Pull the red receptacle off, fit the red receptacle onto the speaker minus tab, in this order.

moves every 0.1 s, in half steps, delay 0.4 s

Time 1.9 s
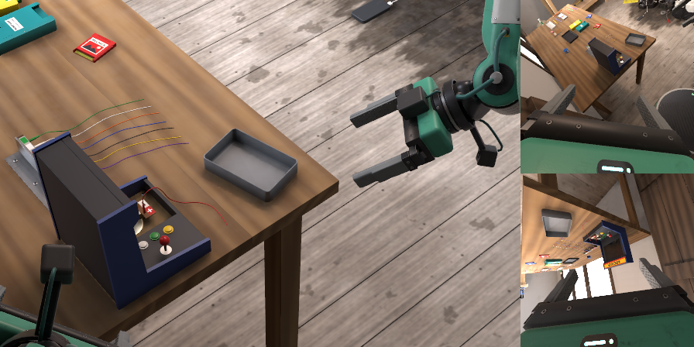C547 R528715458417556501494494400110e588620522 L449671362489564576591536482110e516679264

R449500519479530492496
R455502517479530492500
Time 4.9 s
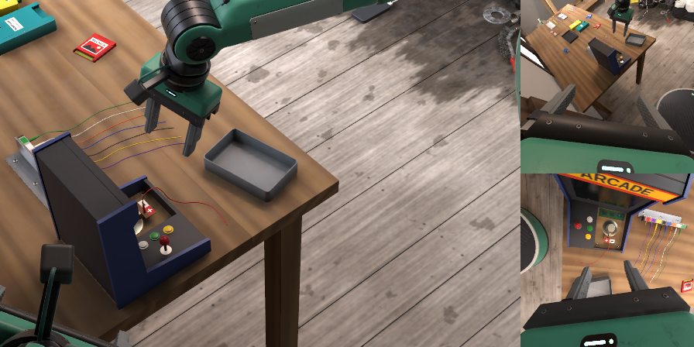C547 R461732479478598501418481554059e563664502 L449671362489564576591536482110e516679264

R476550493486518496500
R482548494492510498500
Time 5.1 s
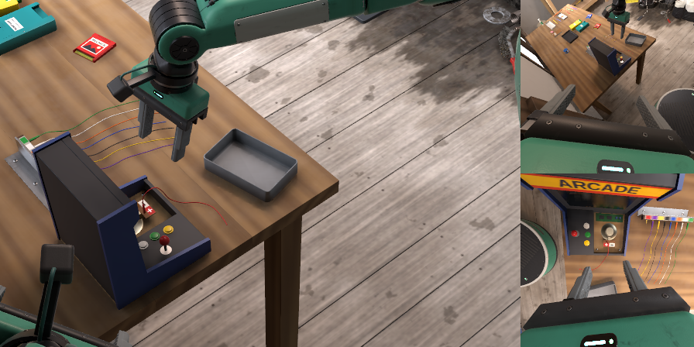C547 R458735479481598496424488564056e560667499 L449671362489564576591537482110e516679264

R489540496
R493522496502502501500
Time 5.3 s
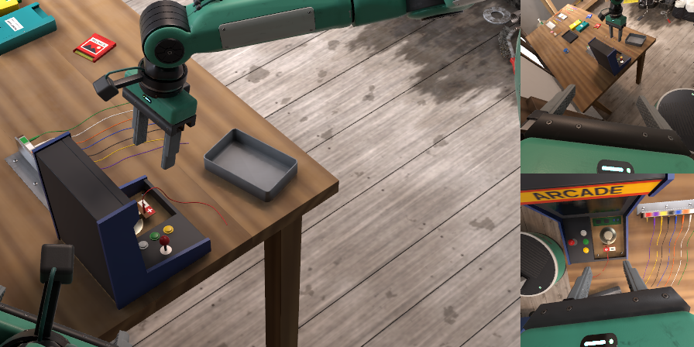C547 R455740479483598491431495573056e556671496 L449671362489564576591537482110e516679264

R499506497
R503498499
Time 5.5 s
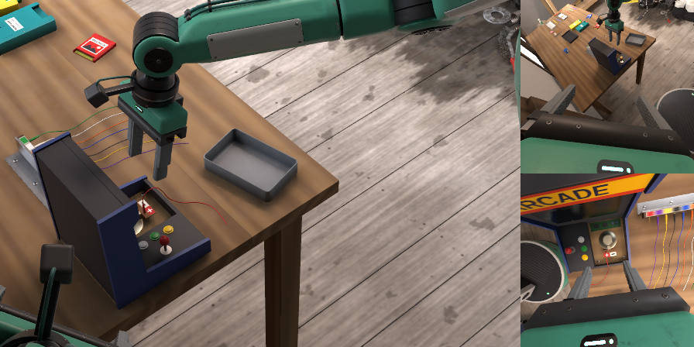C547 R452746479484598487436500577056e553673492 L449671362489564576591536482110e516679264

R504498498500500500500
R503498499500500500470
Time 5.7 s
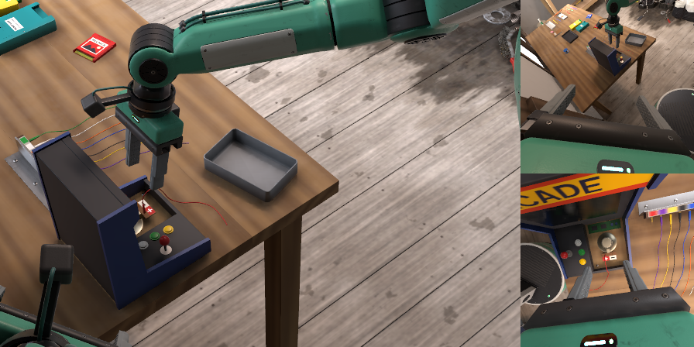C547 R451750478484598486436500577056e551675489 L449671362489564576591536482110e516679264

R500502496
R498508492501500498500
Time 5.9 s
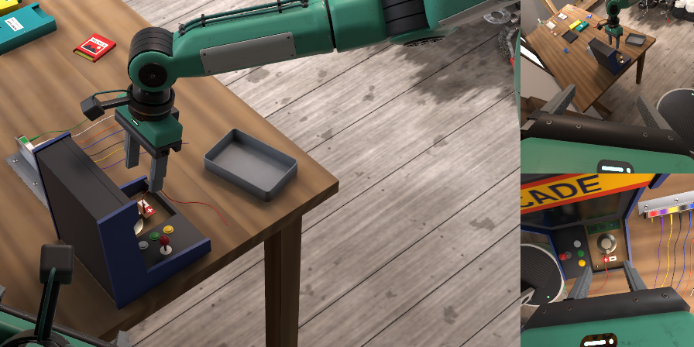C547 R451751478484598487437500577056e550676488 L449671362489564576591536482110e516679264

R497518489505500496500
R495524488507500492500
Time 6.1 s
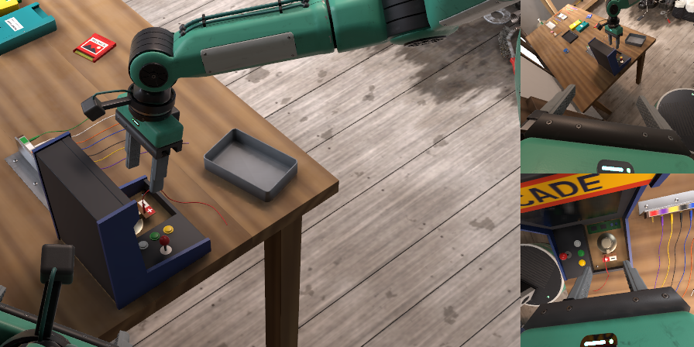C547 R451751478484598487437500577056e550676488 L449671362489564576591537482110e516679264

R497530489511500486500
R500536493516500481500
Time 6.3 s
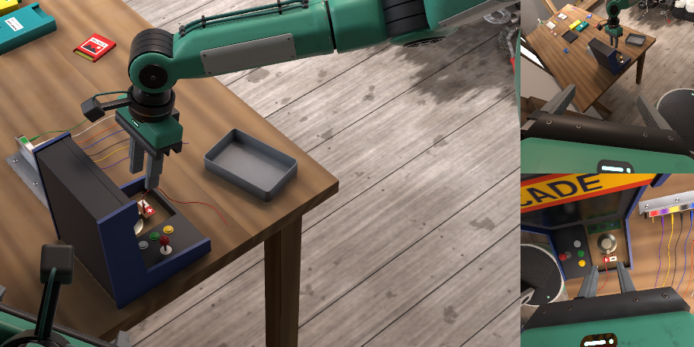C547 R451751478484598487437500577026e550676488 L449671362489564576591536482110e516679264

R501534494515498483500
R502528497511498490500
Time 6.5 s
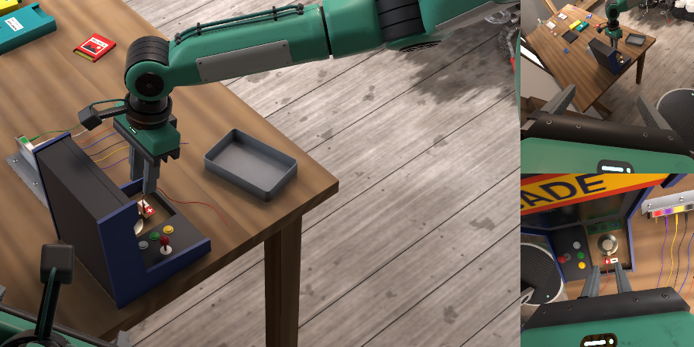C547 R450754477486598489437500577026e548676487 L449671362489564576591537482110e516679264

R503520499506500494500
R504514498
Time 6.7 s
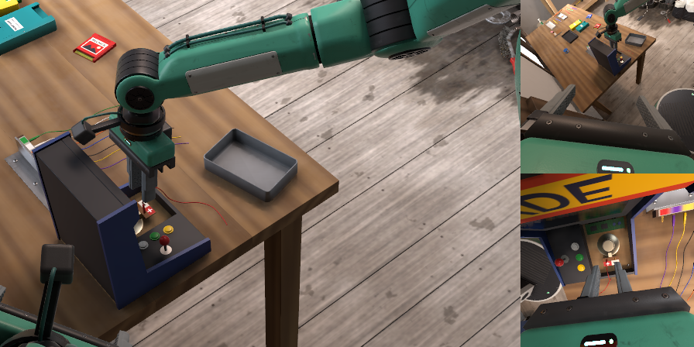C547 R450758476493600493437501577026e544677484 L449671362489564576591537482110e516679264

R501506498
hold
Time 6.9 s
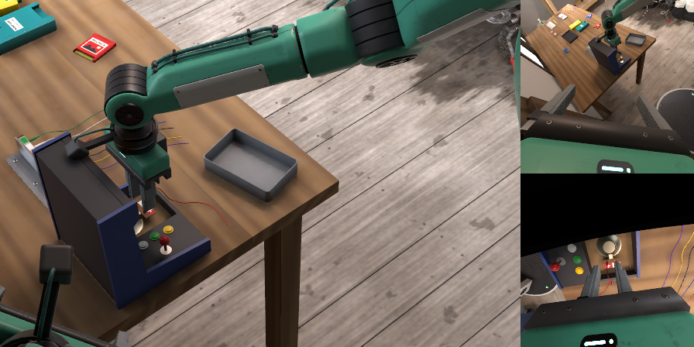C547 R450762475499600498436500577026e540678480 L449671362489564576591536482110e516679264

R501498498
R501498498502500501474
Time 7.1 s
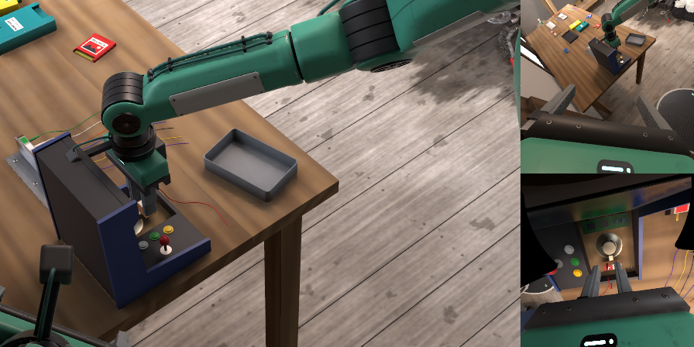C547 R450764475500600500436501577026e538678479 L449671362489564576591537482110e516679264

L503498499
hold
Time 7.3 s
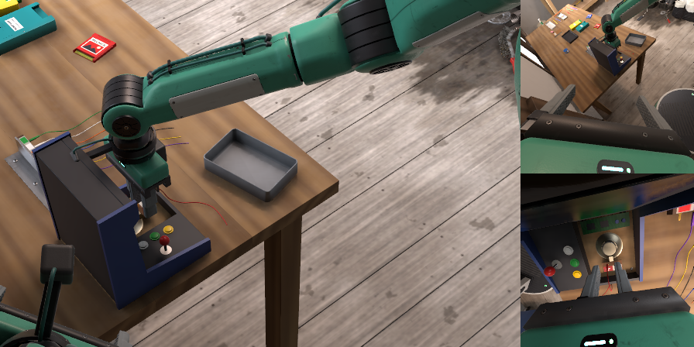C547 R450765475500600500436500577026e537678478 L449671362489564576591537482110e516679264

hold
hold
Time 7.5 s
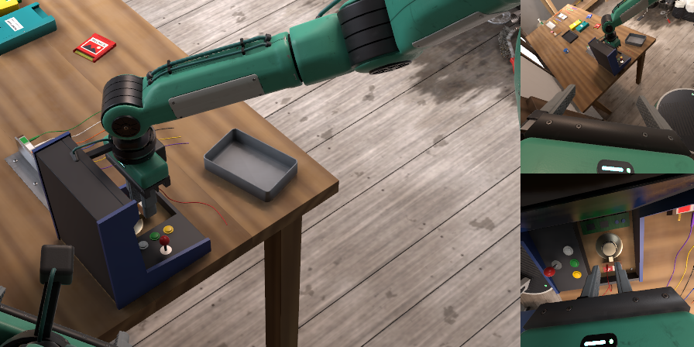C547 R450765475500600500436500577026e537678478 L449671362489564576591536482110e516679264

hold
hold
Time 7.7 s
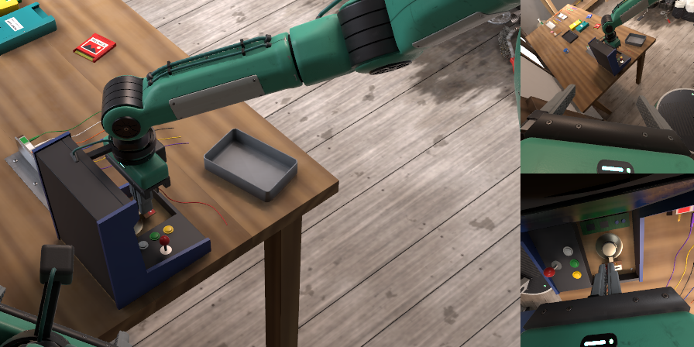C547 R450765475500600501436500577003e537678478 L449671362489564576591536482110e516679264

hold
R503496499
R505494499
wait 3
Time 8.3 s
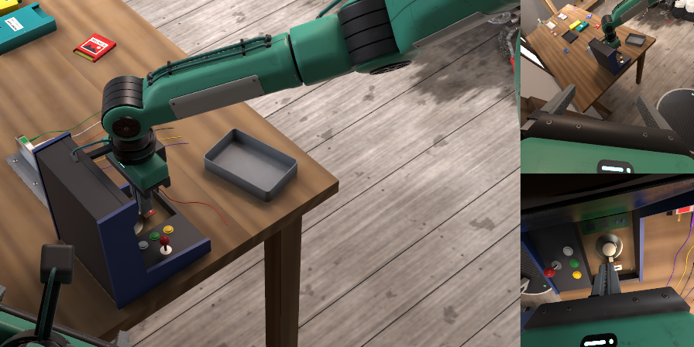C547 R450765475500600500436500577003e537678478 L449671362489564576591536482110e516679264

R503492499
R501490498
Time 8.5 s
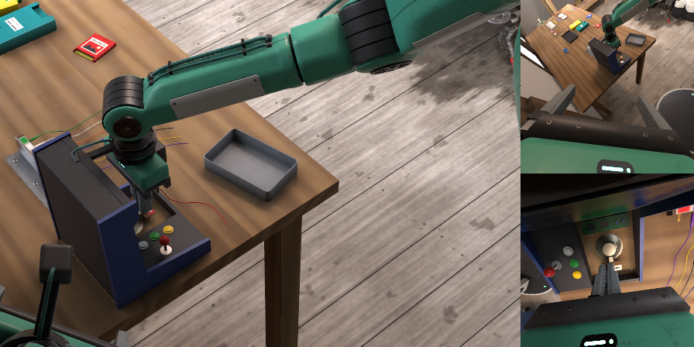C547 R450765475500600500436499577003e538678478 L449671362489564576591536482110e516679264

R501488498
R499486497
R501484498
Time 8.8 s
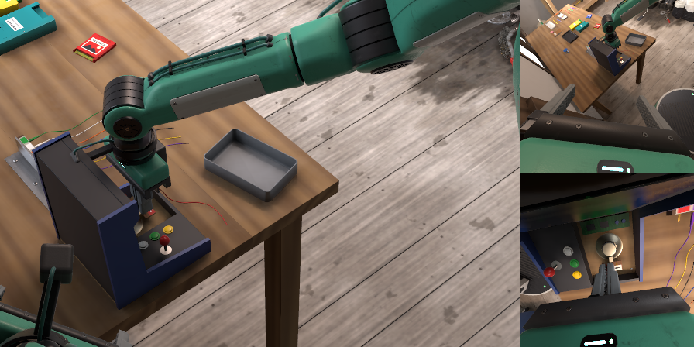C547 R450765475500600500436499577003e538678478 L449671362489564576591536482110e516679264

R501482498
R503482499
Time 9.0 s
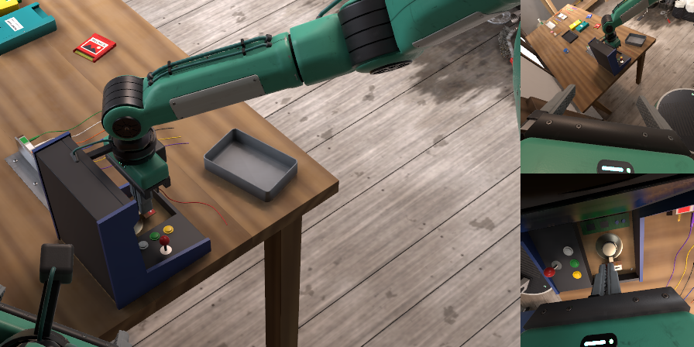C547 R450765475500600500436500577003e537678478 L449671362489564576591536482110e516679264

R504488498
hold
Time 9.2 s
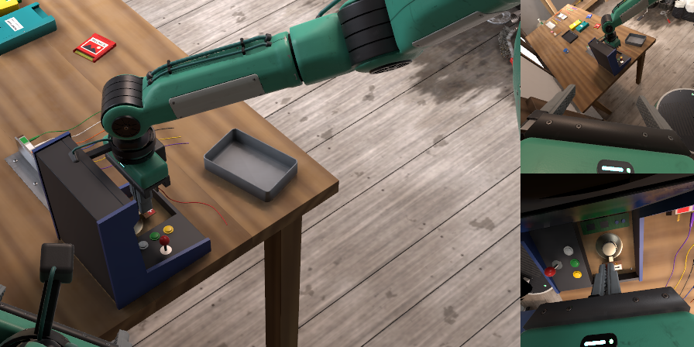C547 R450765475500600500436500577003e537678478 L449671362489564576591536482110e516679264

hold
hold
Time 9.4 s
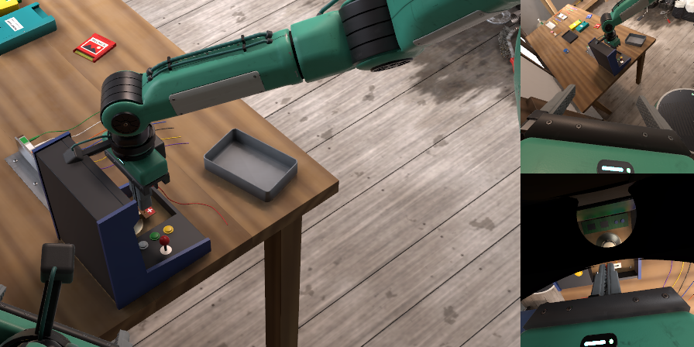C547 R450763475500600500436500577003e538678479 L449671362489564576591537482110e516679264

hold
R498494503
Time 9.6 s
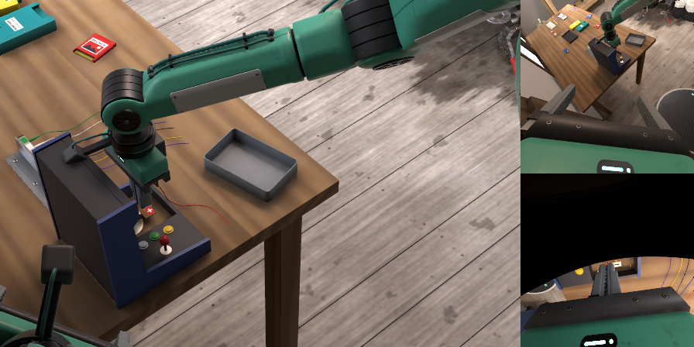C547 R450762475500600501436500577003e538678479 L449671362489564576591537482110e516679264

R495494509
R491496511
R490498513
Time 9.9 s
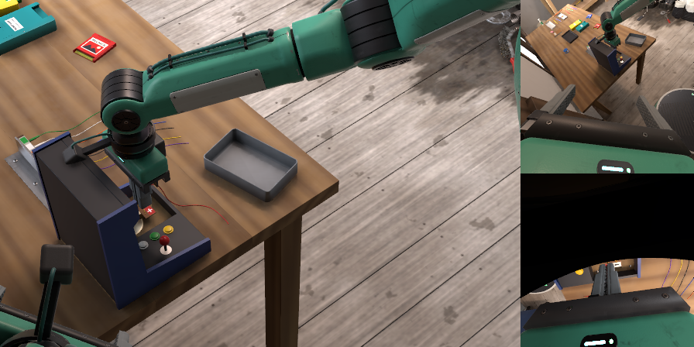C547 R450762475500600500436500577003e538678479 L449671362489564576591536482110e516679264

R492500509
R496502507
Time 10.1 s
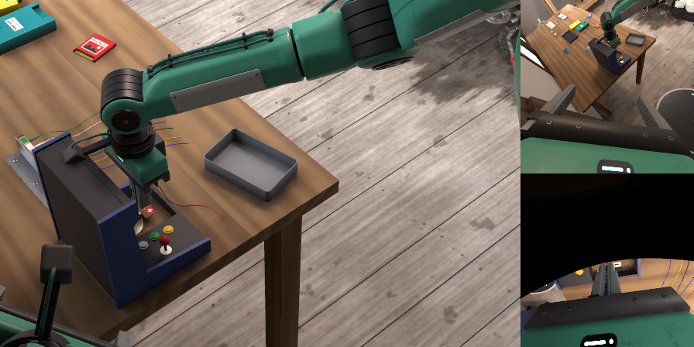C547 R449762475500600500436500577003e538678479 L449671362489564576591537482110e516679264

R499502502
R502504501
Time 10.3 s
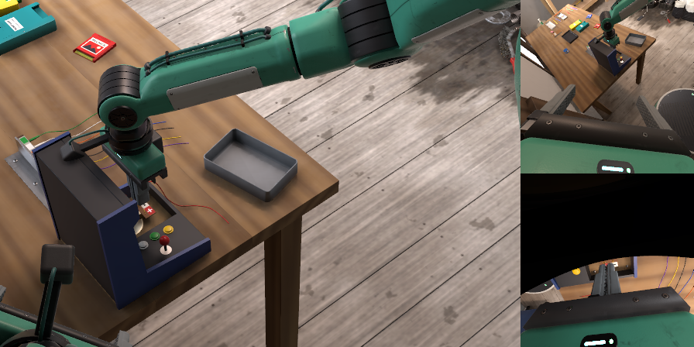C547 R448762477500600500436500577003e537677479 L449671362489564576591537482110e516679264

R503504499
R501504498
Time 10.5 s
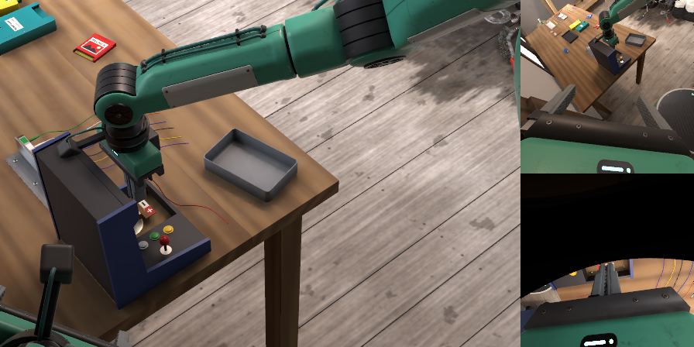C547 R447762478500600500436500577003e535677479 L449671362489564576591536482110e516679264

R501504498
R504504498
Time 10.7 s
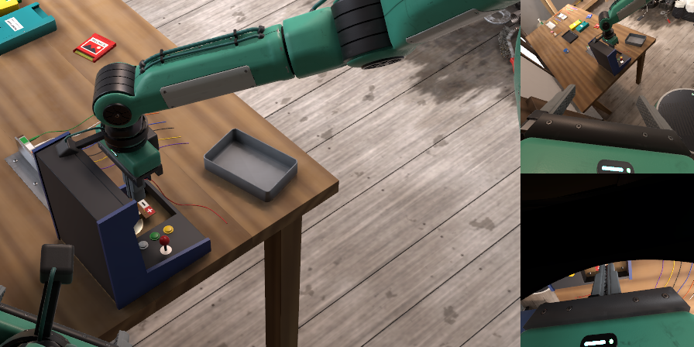C547 R447762478500600500436500577003e535677479 L449671362489564576591537482110e516679264

hold
hold
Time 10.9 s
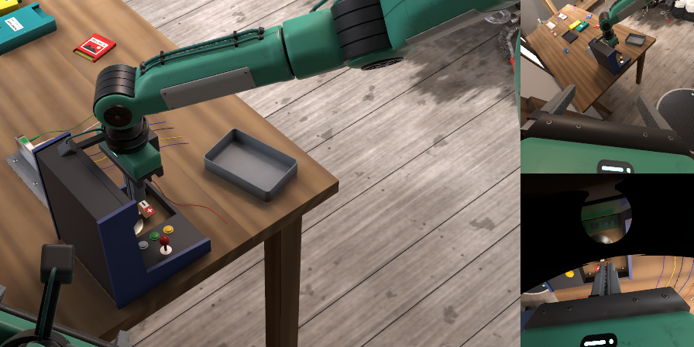C547 R447763479500600500436500577003e535677478 L449671362489564576591537482110e516679264

R504506498
R505510499
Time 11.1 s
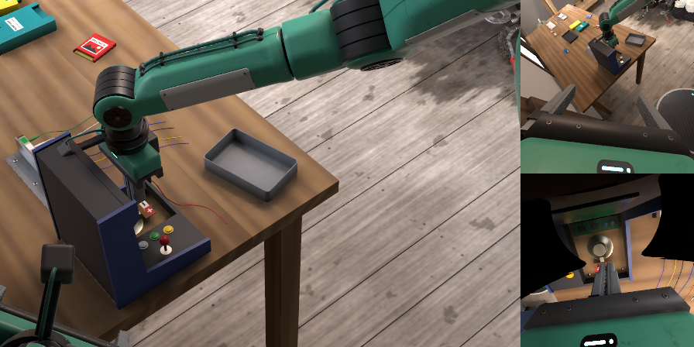C547 R447764479500600501436500577003e534677478 L449671362489564576591537482110e516679264

R505512499
R505514499
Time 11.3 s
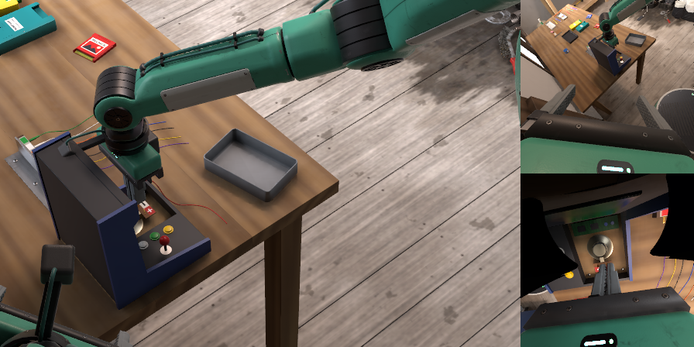C547 R447764479500600501436499577003e534677478 L449671362489564576591537482110e516679264

R505516499
R505518499
R505520499
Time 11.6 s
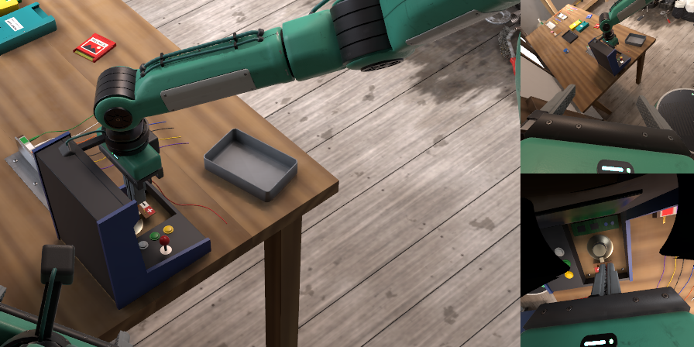C547 R447764479500600501436499577003e534677478 L449671362489564576591537482110e516679264

R506516497
hold
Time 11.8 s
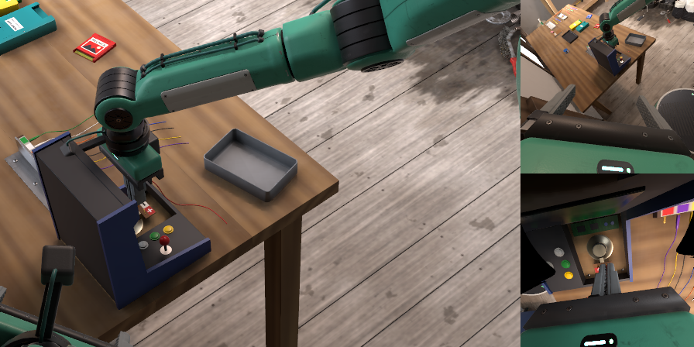C547 R447764479500600501436499577003e534677478 L449671362489564576591537482110e516679264

hold
R506512497498500499500
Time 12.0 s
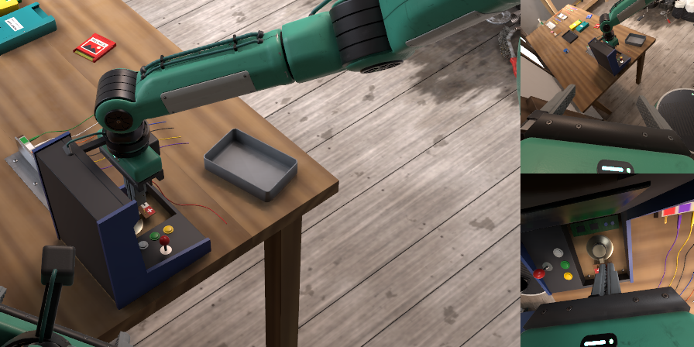C547 R447766479500600501436499577003e534677477 L449671362489564576591537482110e516679264

hold
R505510499
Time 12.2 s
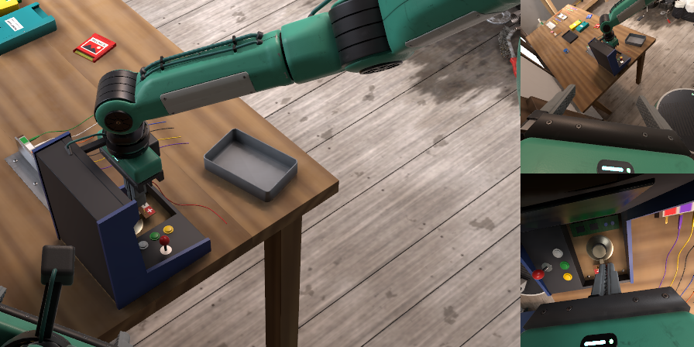C547 R447766479500600501436499577003e534677477 L450671362489564576591537482110e516679264

R505506499
R504502498
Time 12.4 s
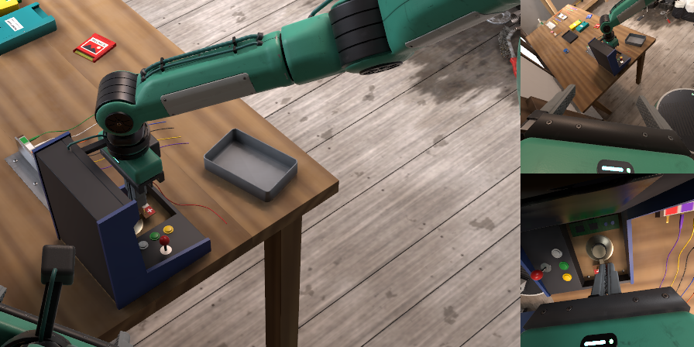C547 R447766479500600501436499577003e534677477 L449671362489564576591537482110e516679264

R502498497
R501494498
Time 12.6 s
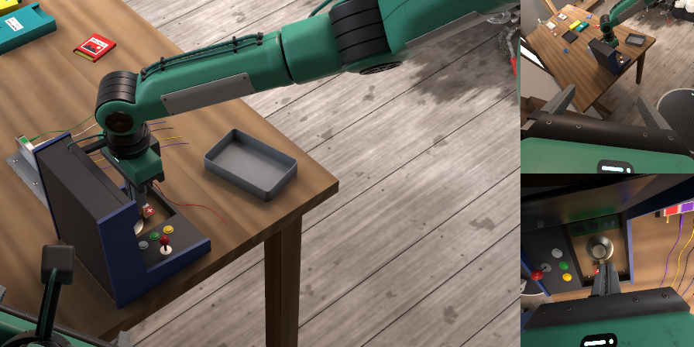C547 R447766479500600500436499577003e534677477 L449671362489564576591537482110e516679264

R501492498
hold
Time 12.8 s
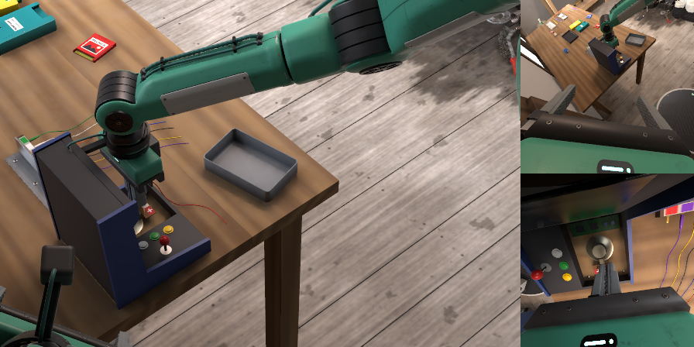C547 R447766479500600500436500577003e534677477 L449671362489564576591536482110e516679264

hold
R501494498499500502510
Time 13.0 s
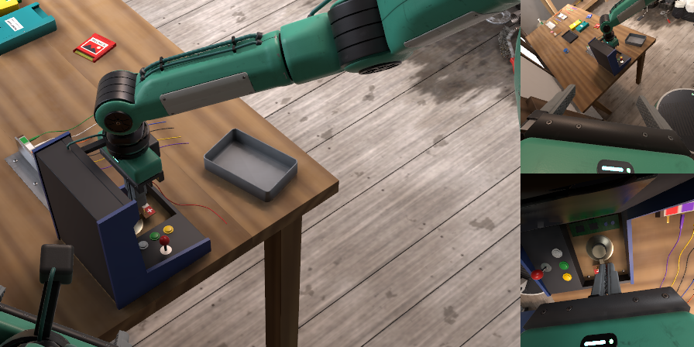C547 R447766479500600500436500577003e534677477 L449671362489564576591536482110e516679264

R503496499500500500506
hold
hold
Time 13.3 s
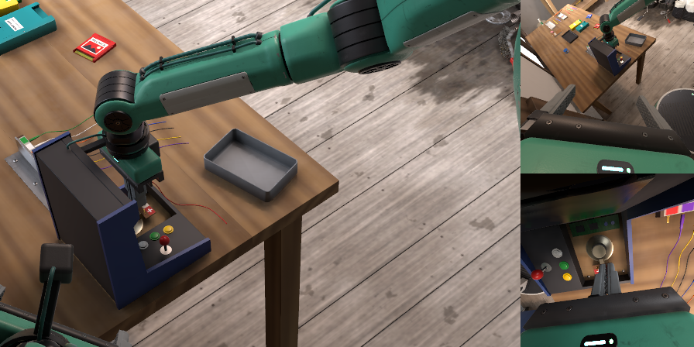C547 R447766479500600500436500577003e534677477 L449671362489564576591536482110e516679264

R501488498499500502500
R503474499498500503540
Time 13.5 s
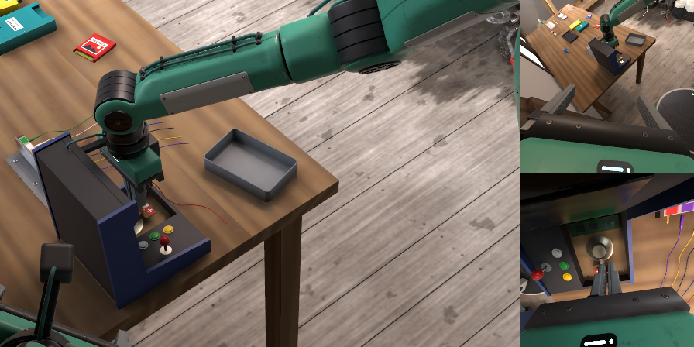C547 R447766479500600500436500577013e534677477 L449671362489564576591536482110e516679264

R504458500494500510540
R506446501488500516540
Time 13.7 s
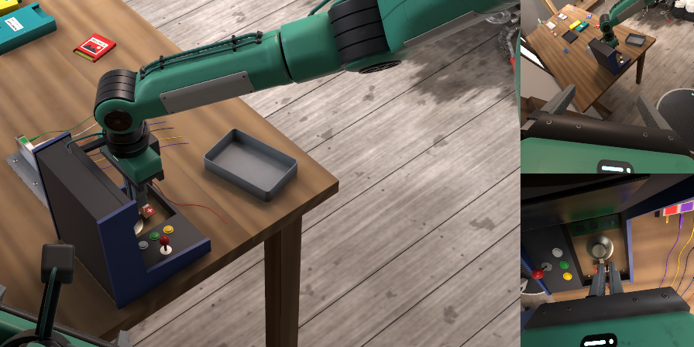C547 R447766479500600500436500577008e534677477 L449671362489564576591537482110e516679264

R511438504482500519531
R514432508480500523500
